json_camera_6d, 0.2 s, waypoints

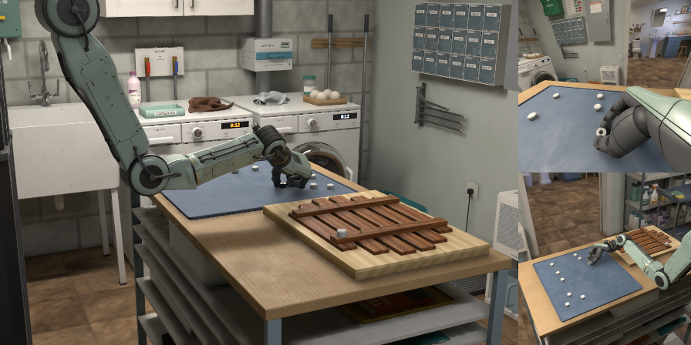R 74 29 1944, -25 59 76, 92 -10 39, 7, tips 20 36 149, 21 73 151, 8 52 89, -14 48 79. Base. Camera 568, 0 -96 -27
{"arm": {"position": [0.074, 0.029, 1.944], "rotation": [-0.306, -0.798, 0.520, 0.917, -0.101, 0.385], "gripper": 0.007, "thumb": [0.020, 0.036, 0.149], "index": [0.021, 0.073, 0.151], "middle": [0.008, 0.052, 0.089], "ring": [-0.014, 0.048, 0.079]}, "base": [0.000, 0.000, 0.000]}

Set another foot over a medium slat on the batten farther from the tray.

{"arm": {"position": [0.074, 0.030, 1.945], "rotation": [-0.307, -0.797, 0.520, 0.917, -0.101, 0.385], "gripper": 0.000, "thumb": [0.020, 0.043, 0.147], "index": [0.022, 0.067, 0.149], "middle": [0.008, 0.052, 0.086], "ring": [-0.014, 0.048, 0.075]}, "base": [0.000, 0.000, 0.000]}
